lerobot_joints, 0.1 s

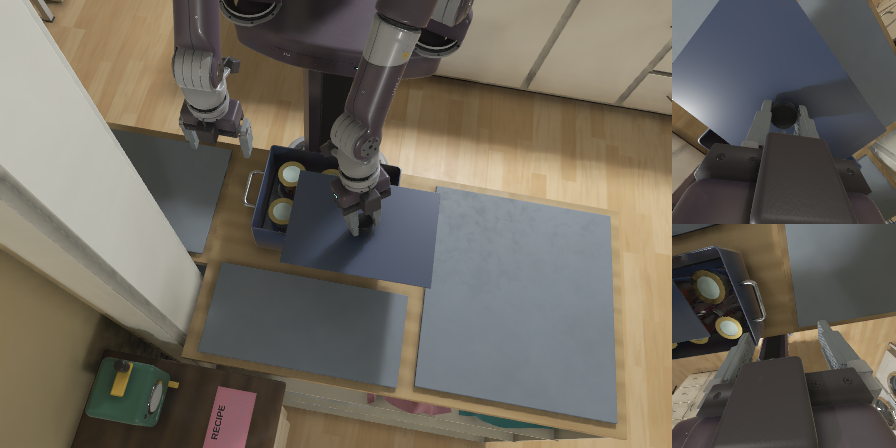R joints -2 5 29 111 0 34 2, 375 -175 200, 0 0 -100, 0 -100 0, 92. L joints -17 11 46 88 -29 29 79, 463 118 157, 22 17 -96, 60 -80 0, 35. Torso joints 836. Base. Camera 869 96 1080, -39 -3 -92, -18 98 4
{"right_j1.pos": -2.5, "right_j2.pos": 5.3, "right_j3.pos": 29.0, "right_j4.pos": 111.5, "right_j5.pos": 0.1, "right_j6.pos": 34.3, "right_j7.pos": 2.3, "right_grip.pos": 98, "left_j1.pos": -17.3, "left_j2.pos": 11.2, "left_j3.pos": 45.6, "left_j4.pos": 88.0, "left_j5.pos": -29.1, "left_j6.pos": 28.7, "left_j7.pos": 79.3, "left_grip.pos": 37, "t1.pos": 835.9, "forward.pos": 0.0, "left.pos": 0.0, "turn_left.pos": 0.0}

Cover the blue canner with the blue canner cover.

{"right_j1.pos": -2.5, "right_j2.pos": 5.3, "right_j3.pos": 29.1, "right_j4.pos": 111.5, "right_j5.pos": 0.2, "right_j6.pos": 34.2, "right_j7.pos": 2.2, "right_grip.pos": 98, "left_j1.pos": -25.4, "left_j2.pos": 7.9, "left_j3.pos": 47.9, "left_j4.pos": 90.2, "left_j5.pos": -29.7, "left_j6.pos": 29.9, "left_j7.pos": 87.6, "left_grip.pos": 28, "t1.pos": 836.1, "forward.pos": 0.1, "left.pos": 0.0, "turn_left.pos": 0.0}
